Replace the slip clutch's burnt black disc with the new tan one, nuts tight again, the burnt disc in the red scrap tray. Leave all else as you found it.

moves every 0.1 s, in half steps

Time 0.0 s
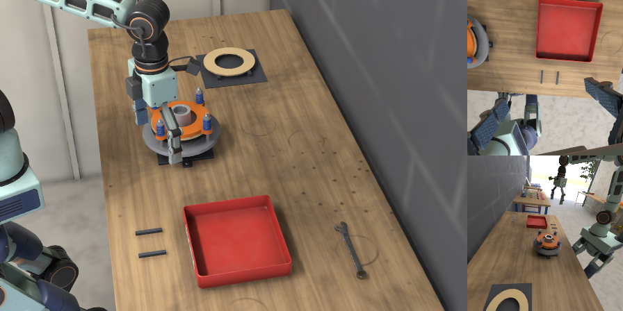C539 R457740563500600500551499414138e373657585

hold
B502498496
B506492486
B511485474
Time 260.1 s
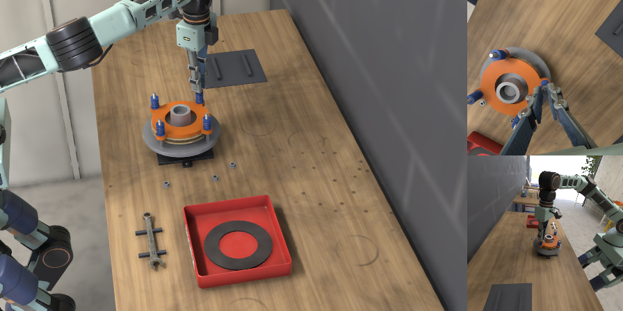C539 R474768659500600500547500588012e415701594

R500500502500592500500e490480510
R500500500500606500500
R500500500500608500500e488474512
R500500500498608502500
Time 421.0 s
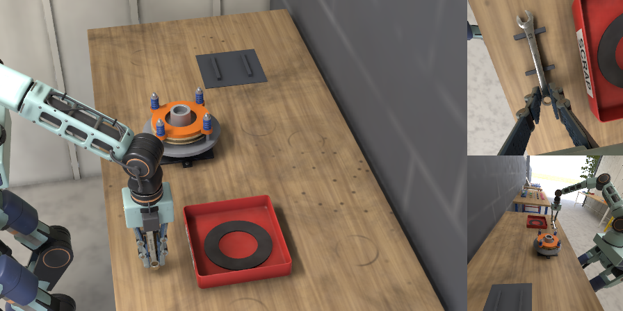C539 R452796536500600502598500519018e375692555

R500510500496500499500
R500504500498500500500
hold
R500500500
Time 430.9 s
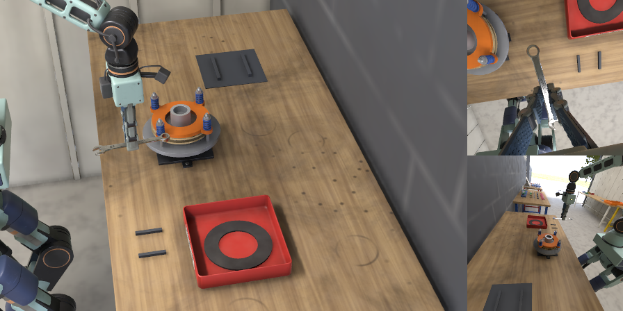C539 R438761594500600500537500407012e358657609

R476502583500400500500
R476502583500402500500
R476502583502402500500
R476502581502402502500
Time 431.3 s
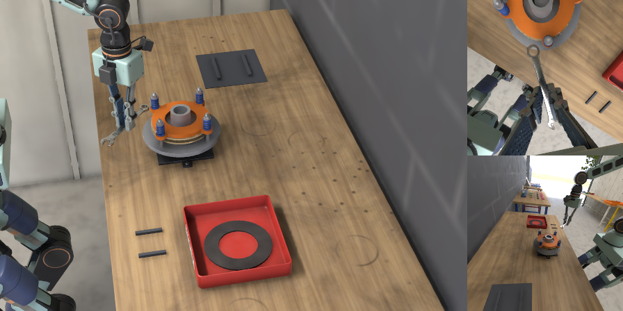C539 R433761613501600500591499459012e352656616

R476502581500402502500
R478504583500402500500
R476504583502402500500
R476502581502404500500
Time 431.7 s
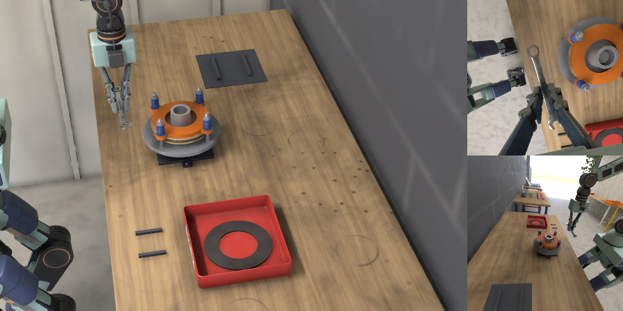C539 R428762631500600499595500532012e349655621

R476502583502402500500
R476504583502402500500
R479506579500402502500
R482510570500408502500
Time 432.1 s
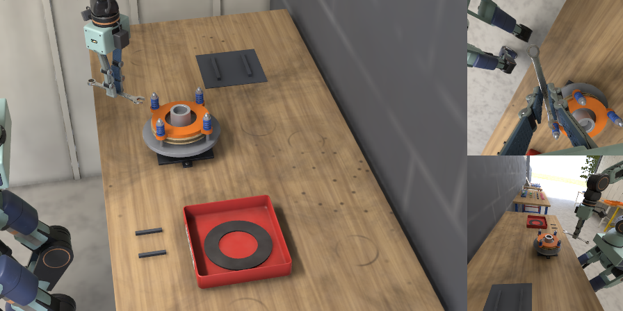C539 R422763649500600499547501588012e348655623

R489522551502438500500
R497534527502474500500
R500532510
R502524502502500500500e520502486
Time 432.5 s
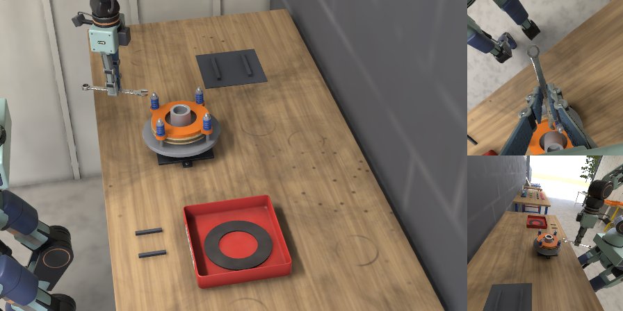C539 R421769657500600500519500598012e355656621

hold
hold
R500500502
hold
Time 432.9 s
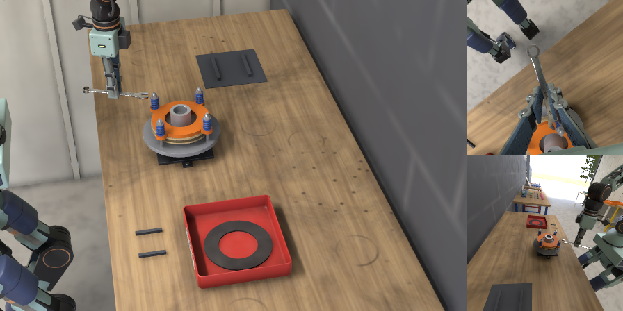C539 R421771657500600500519500598012e356656619

hold
hold
R504498499
R508498501
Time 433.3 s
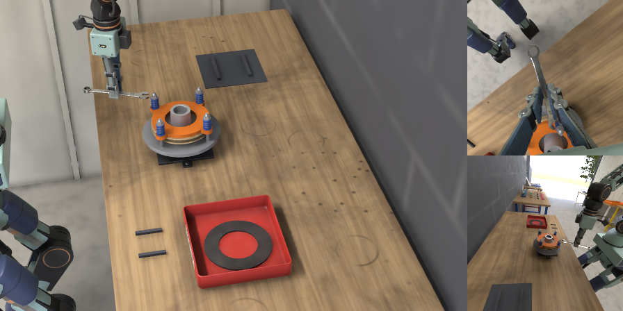C539 R422771657500600500520500598012e356656619

R512498500
R512500500
R510500500
hold
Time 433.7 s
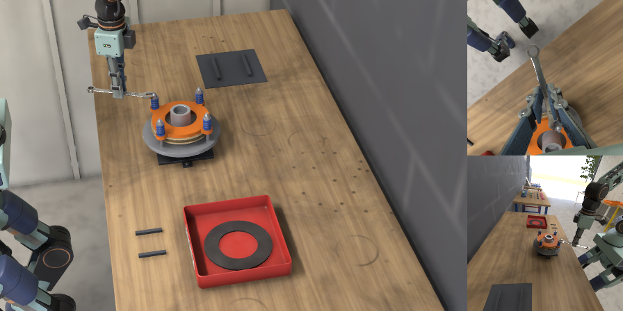C539 R424771657500600500520500598012e359657618

R504500499
hold
R504500497
R506500499
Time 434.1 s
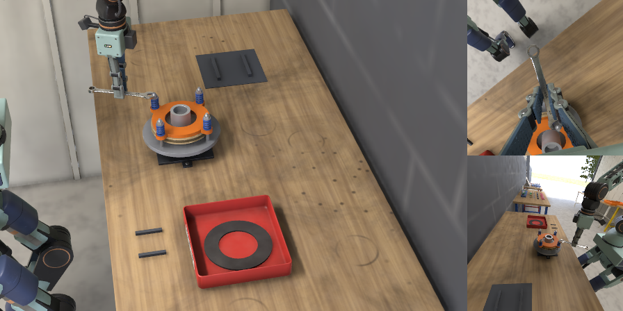C539 R425771657500600500519500598012e360657618

R510500500
R512500500
R510502500
R506502501
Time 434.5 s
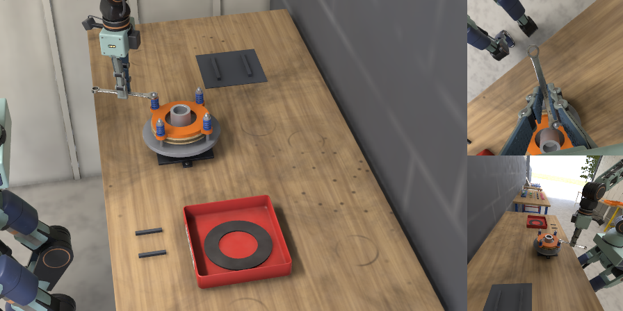C539 R427771657500600500519500598012e363658617

hold
R502498500
hold
R502498500500502500500
R503500504500508498500
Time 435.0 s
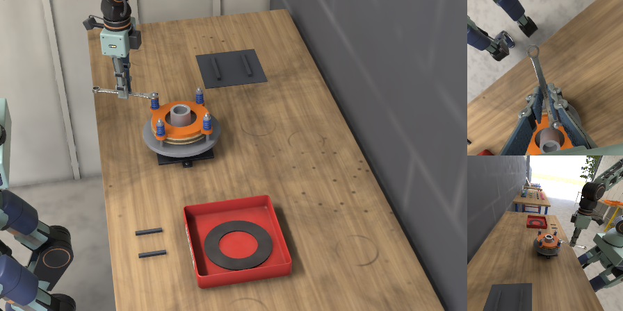C539 R427771657500600500521500598012e363658616

R503500508500514498500
R504498513500522500500
R507498519500532500500
R510500521500534498500
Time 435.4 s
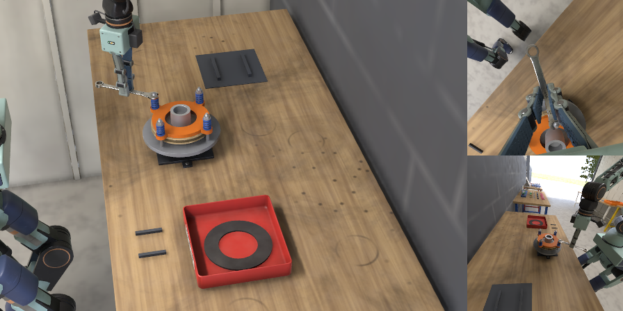C539 R428771661500600500539501592012e365658617

R512500520500534498500
R512500520500534500500
R514500520502534500500
R516500520502534498500
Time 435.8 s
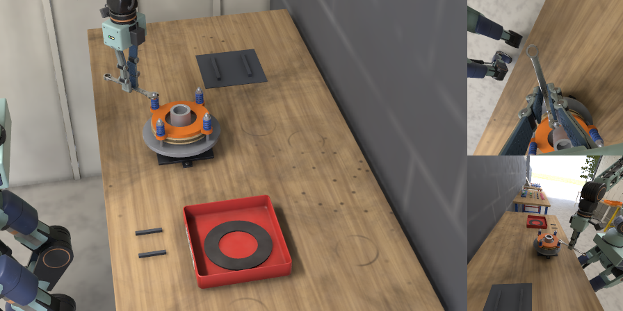C539 R430771665500600499560501580012e369660618

R518502519502534498500
R520502519502534500500
R521502517502532500500
R523502516500532498500
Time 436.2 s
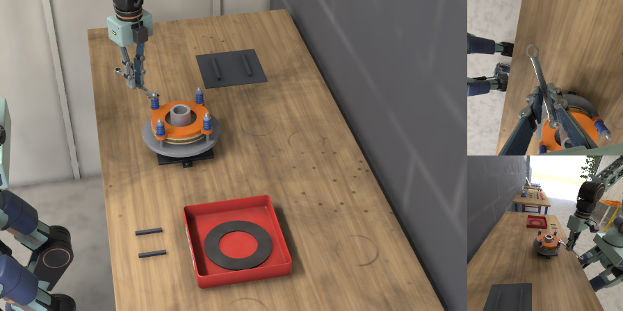C539 R433771668499600499577501563012e373661619

R525502516500532498500
R527502514502534498500
R527502514502534498500
R526502510502528498500
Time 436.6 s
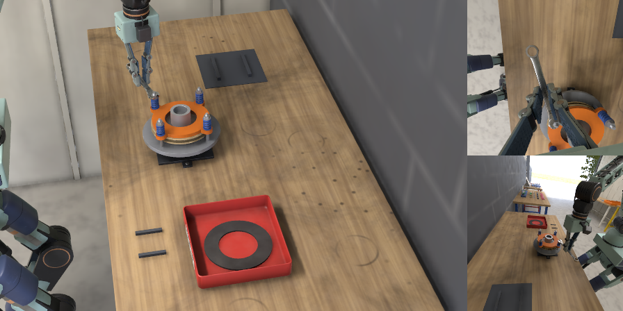C539 R437771671499600499590502543012e377663621

R524502508502524498500
R519502505501516496500
hold
hold
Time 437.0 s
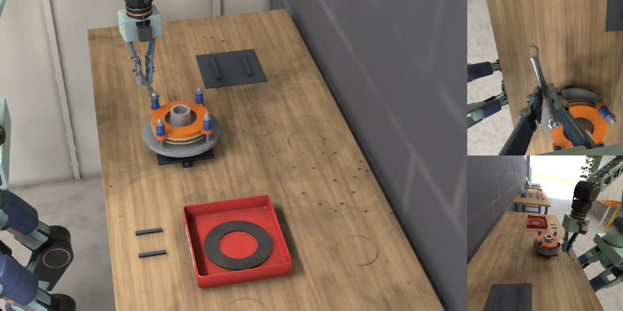C539 R438771672499600499594501535012e379663622

R513502502
R515502503502508498500
R519502503502514498500
R523502504502516498500
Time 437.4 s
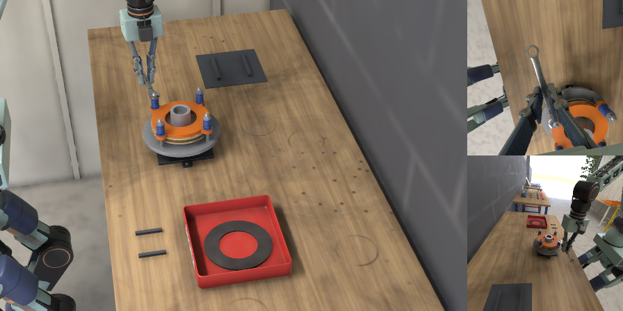C539 R440771672499600499595501530012e379664622

R523502504502518498500
R525502504502518498500
R525502502501518496500
R525502502501518496500
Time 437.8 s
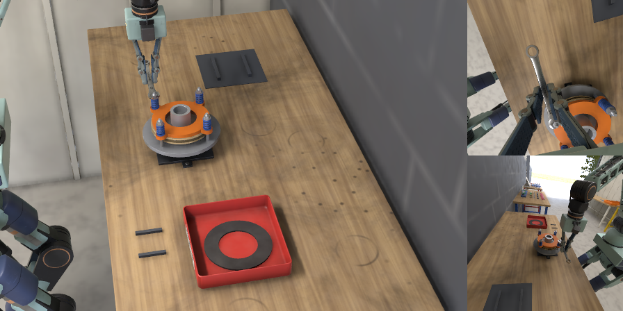C539 R442771673499600499598501518012e381665623

R525502502501520496500
R526502499499520496500
R526502499499518496500
R526502497501518496500
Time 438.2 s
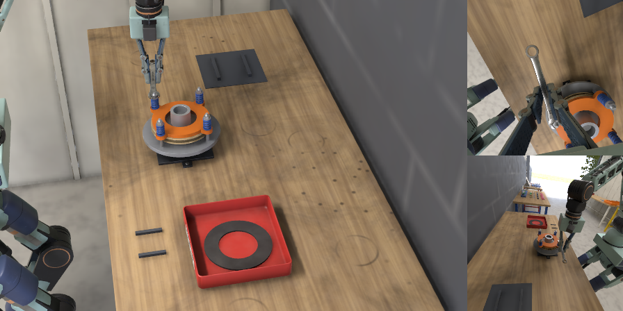C539 R444771673498600499600502505012e383666624

R526502497501520496500
R528502497501520496500
R528502495499520496500
R528502495499518496500
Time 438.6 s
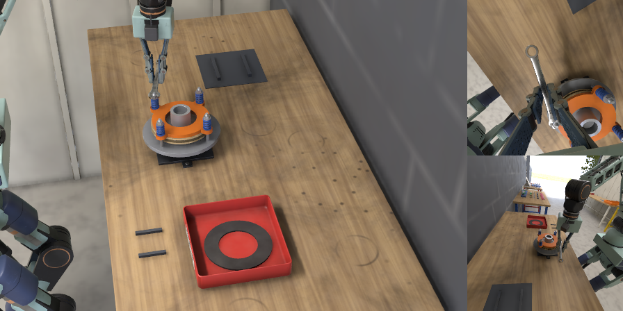C539 R446771673498600500600502493012e384666625

R527502493499518496500
R529502493499520496500
R529502491499520496500
R529502491499520494500
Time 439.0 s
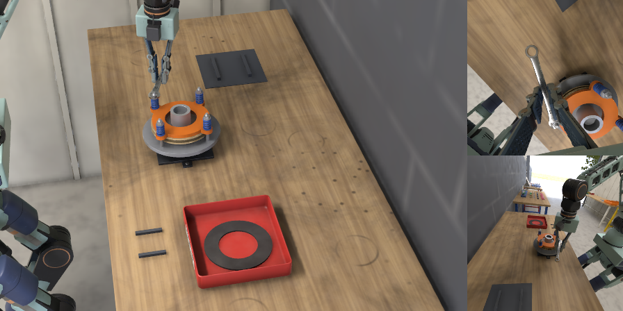C539 R449771673498600500598502481012e386667625

R528502489499520494500e505504495
R528502489499520494500
R530502487499520496500
R530502487499520496500
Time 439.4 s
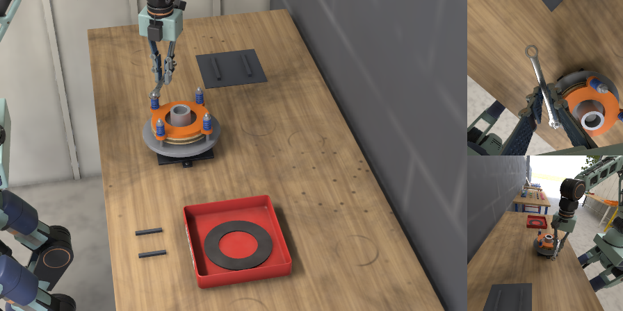C539 R451771672498600500595502469013e387668625

R530502485499522494500
R530502485499522494500
R529502483499522494500
R529502483499520496500
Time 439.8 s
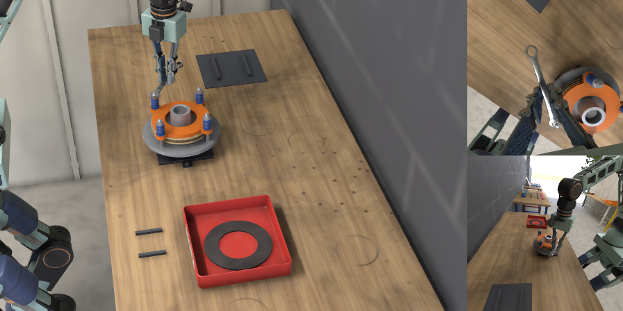C539 R453771672498600501590502457013e388669625

R529502481497520496500
R527502483497516494500
hold
hold
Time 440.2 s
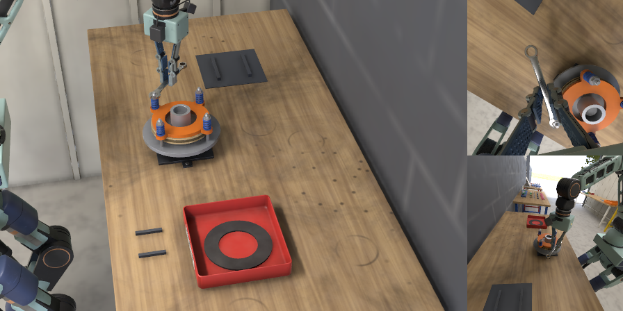C539 R454771671498600501588502452013e388669626

R518502487497502494500
R514502487499498496500
R507502493499494496500
R499502496499490496500
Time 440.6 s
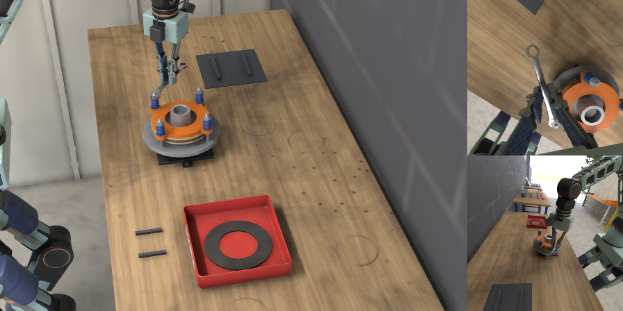C539 R454771671499600501589501455012e388669626

R495502505497488496500
R494500513498488498500
R498496525
R503490528
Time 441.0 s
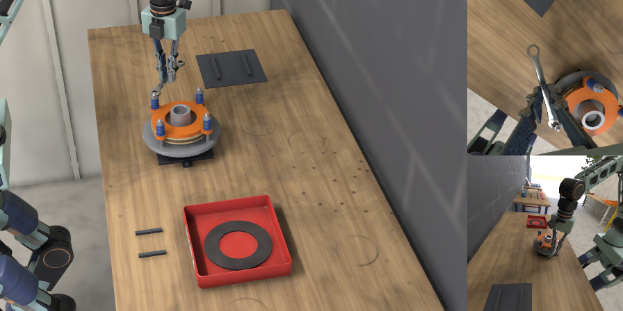C539 R453770675500600499592500461012e388669627

R508472521
R517458505502502500500
R545466478502514500500
R577484452500524500500
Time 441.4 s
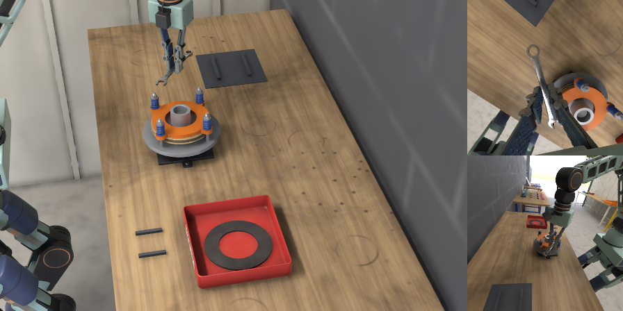C539 R460763674500600500589500454012e389670627

R595498440500528502500
R597500438500528500500
R595498440500528498500
R593498441500528498500
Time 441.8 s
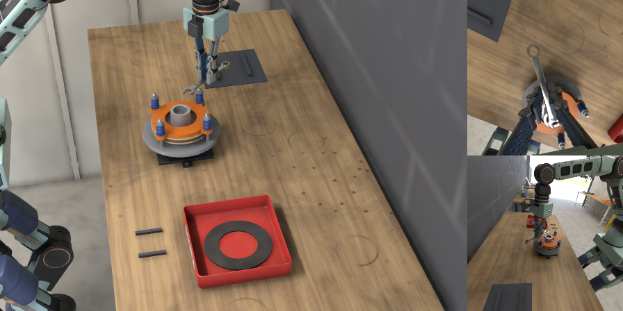C539 R481763660499600500577501436012e401679626

R591502441500528498500
R584506445498528498500
R553520464498516498500
R523534482500506498500
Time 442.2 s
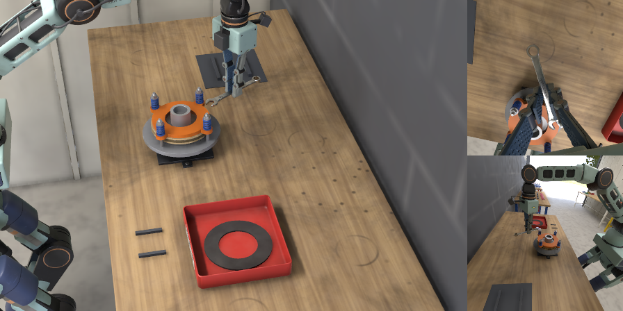C539 R496766650499600500566501425012e413691625

R507530493
R500520498
R498510500
hold
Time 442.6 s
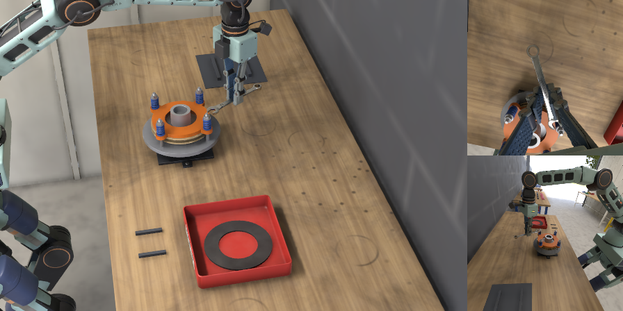C539 R496770649500600500566500425012e413692625

hold
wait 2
R497500496
R497500492
R494498489
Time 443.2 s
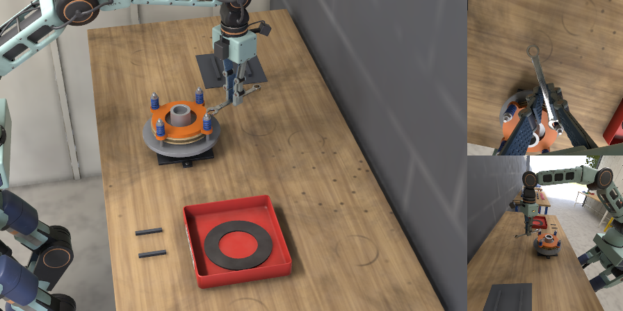C539 R496770648500600500566500425012e413691624

R494500489
R495500493
R495500497
R495500497
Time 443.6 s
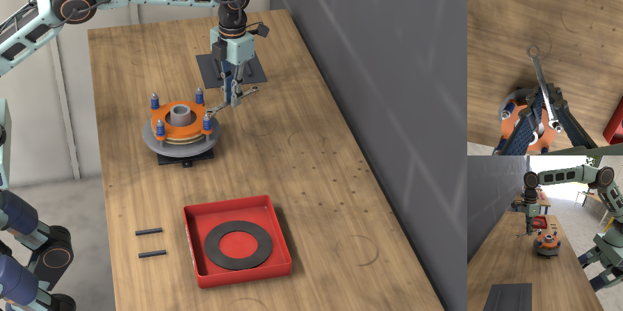C539 R495770647500600500566500425012e411690623

hold
R498500498
R495500495
R494500491
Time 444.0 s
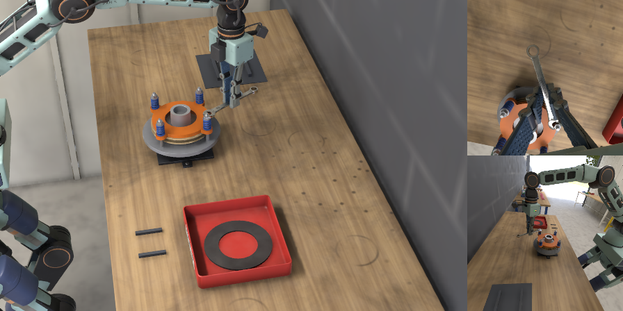C539 R494770646500600500566500425012e411689623

R494500489
R494502489
hold
hold
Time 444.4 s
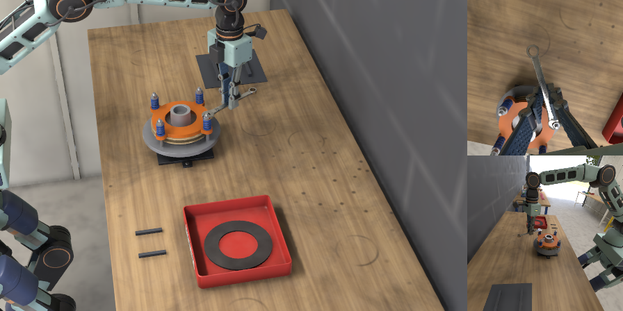C539 R493770645500600500566500425012e410688622

R501500492498506500500
R504500489498514500500
R509500482498526500500
R510500478500534500500
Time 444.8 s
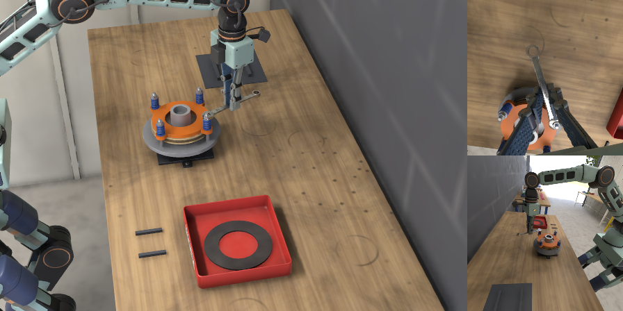C539 R495770643499600500556501417012e411689622

R512500476500536500500
R510500474498536500500
R507500472498536498500
R507500472498534498500
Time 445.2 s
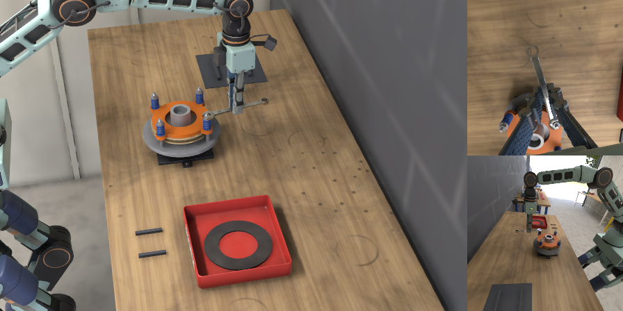C539 R497770639500600501533501406012e412690621

R505500471498534500500
R505500469496534501500
R503500469496534501500
R500500467496534501500
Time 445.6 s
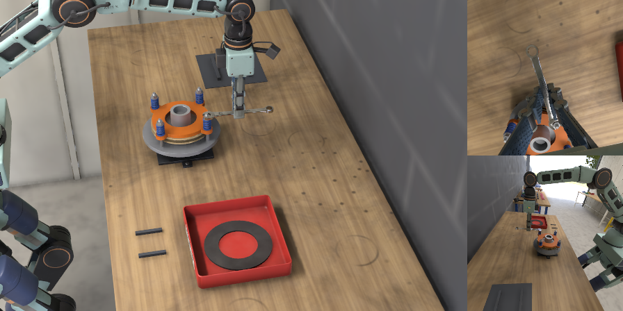C539 R498770635500600501510501401012e412691621

R498500466498536500500
R496500466498536502500
R494500467496534503500
R492500465496534503500
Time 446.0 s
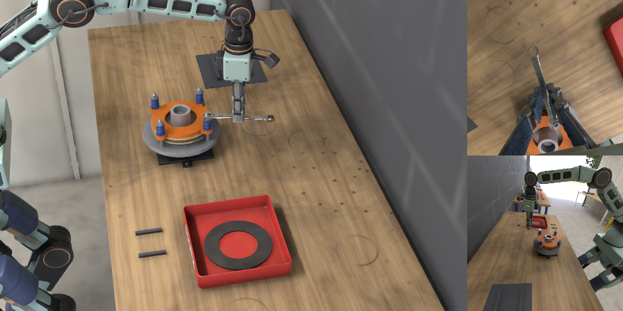C539 R499770630500600501486502401012e412690620

R490500467496530503500
R491500471496526503500
R490500477
hold
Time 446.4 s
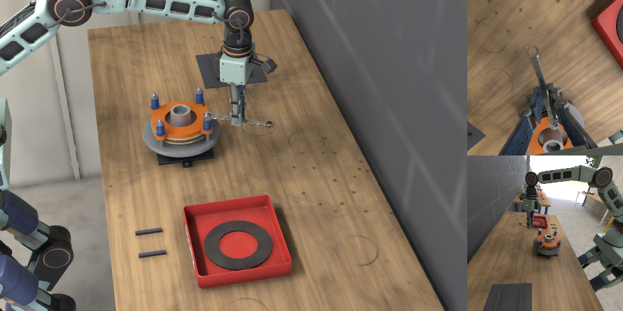C539 R498770628501600501473502404012e411689619

R491500485496504503500
hold
R491500485496504503500
R491500481496510503500
R488500476496516503500
R487500474496520503500e496494489
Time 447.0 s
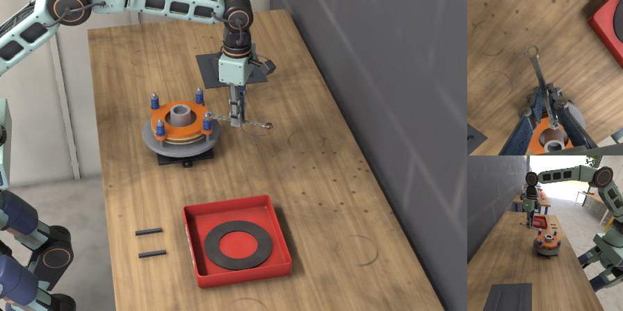C539 R498770627501600501468501405012e411688619

R487500474496520503500e496494489
R485500474498520502500e495494495
R485500474496520503500
R483500475496520503500
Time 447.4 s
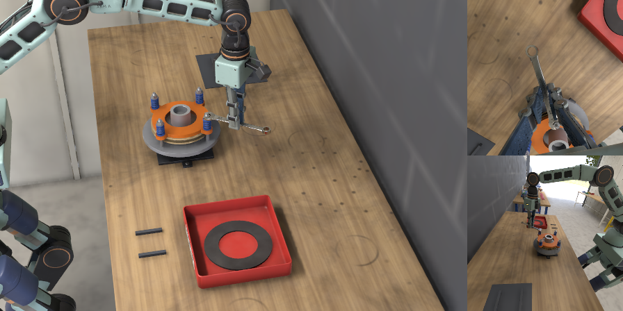C539 R497770624501600501456502410012e410687618

R483500475497520505500
R481500475497520505500
R481500475497520505500
R479500475497520505500
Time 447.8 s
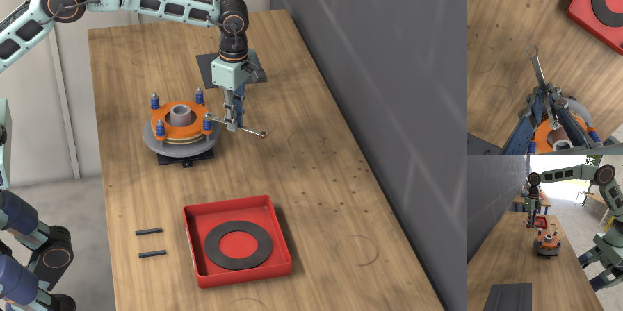C539 R496770622502600501445502416013e408686617

R479500475497520505500
R478500478497520505500
R478500478497520505500
R476500478497520505500
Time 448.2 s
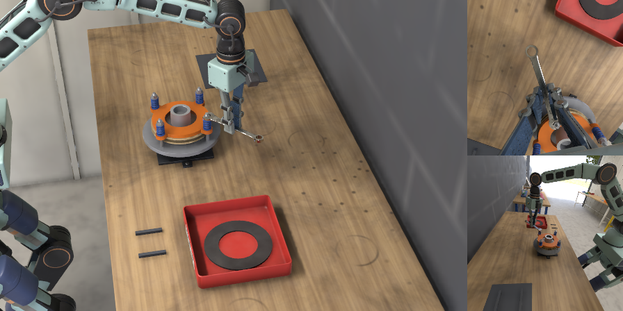C539 R495770620502600501435502424013e407684617

R476500478497520505500
R474500478497520505500
R474500478497522507500
R472500481497520507500
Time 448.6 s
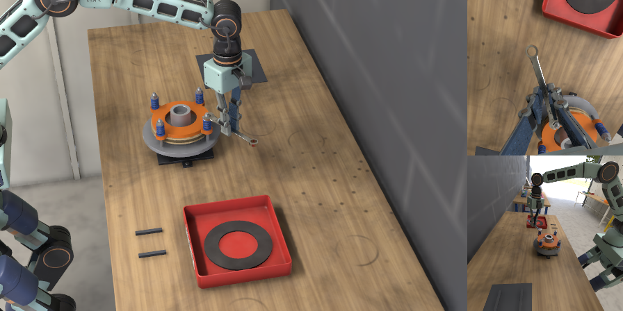C539 R493770618502600501426503433013e405683617

R472500481497520507500
R470500481497520507500
R471500483497520507500
R473500485497514507500
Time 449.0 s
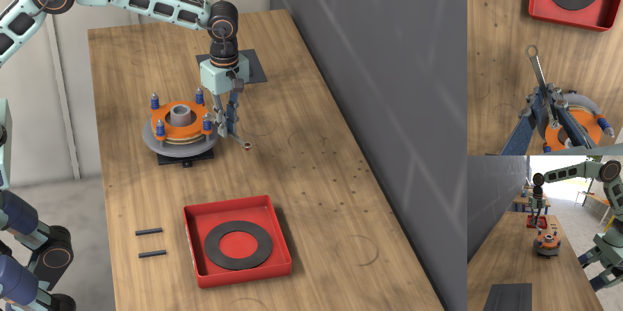C539 R491770617503600501418503443013e404681618

R478500488499508506500
hold
hold
R482500491497500507500
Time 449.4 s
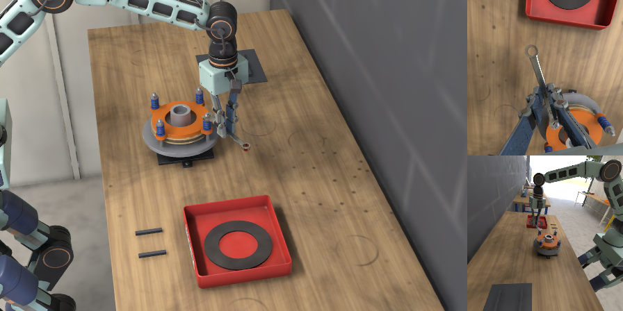C539 R491770617503600501417503444013e403681618

R485500495497498507500
R492500499497492507500
R500500502499488504500
R508500501501488504500
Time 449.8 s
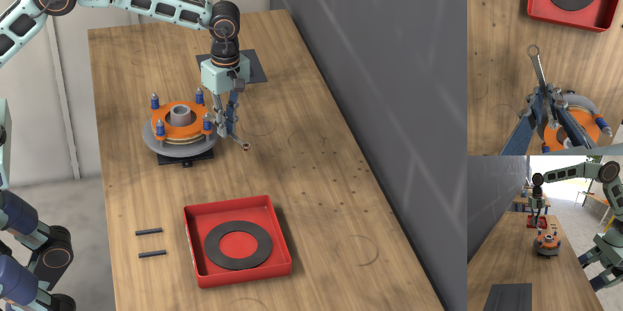C539 R491770617500600500420501440012e405683618

R519498493500490502500
R524492486
R522484486500496498500
R516470499500490498500
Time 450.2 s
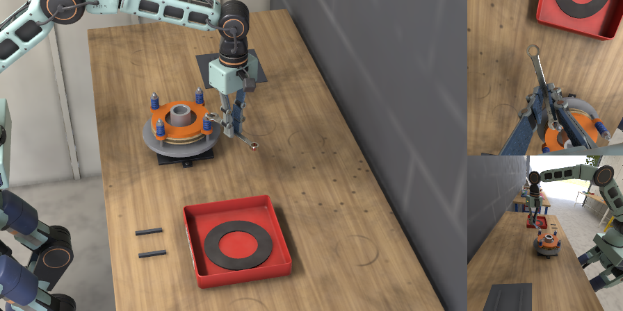C539 R496768615500600500423500436012e409687617

R506460523500478500500
R495472564500450500500
R488488602500424500500
R484498617500414500500
